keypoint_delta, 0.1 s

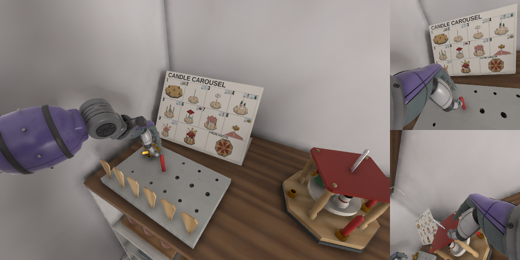R 504 294 184, -87 18 46, 47 -1 88, 15, tips 15 26 125, 15 68 126, 7 43 74, -10 41 66. L -122 384 423, 34 94 -2, -5 0 -100, 15, tips 15 -26 124, 15 -68 125, 6 -44 74, -10 -40 66. Base. Head 9 36. Camera 1314, 0 59 81, 100 0 0

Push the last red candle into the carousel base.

R500500500502500504498500496t500500500i500500500m500500500r500500499 L501504500500501505500501496t500500500i501500500m500500500r500500500 B500500500
